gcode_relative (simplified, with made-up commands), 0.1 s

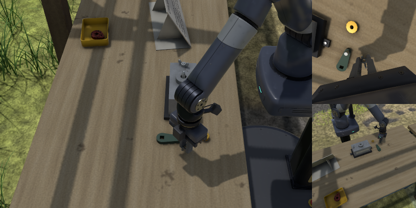R 427 323 43, 1 0 -100, -67 74 -1, 17. Base. Camera 471 964 958, 5 -66 -75, -100 -6 -1

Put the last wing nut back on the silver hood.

G91 G1 X0.5 Y-11.3 Z7.2 A-0.2 B0.0 C10.5 S0.1
